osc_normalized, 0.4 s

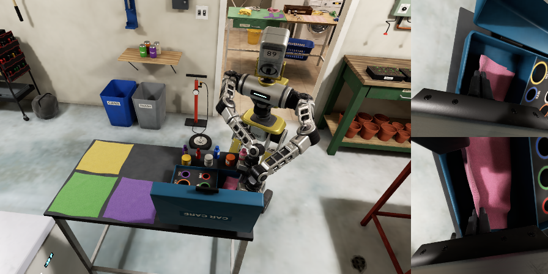R 516 120 28, 35 -12 -93, 44 -85 27, 3. L 645 188 31, 35 -12 -93, 44 -86 27, 2. Base. Camera 1321 386 1040, -65 -39 -65, -54 84 4

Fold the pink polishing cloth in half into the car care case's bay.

[0.048, 0.022, -0.008, 0.021, 0.026, -0.009, 0.92, 0.026, 0.062, -0.013, 0.028, 0.041, -0.001, 1.00, 0.000, 0.000, 0.000]
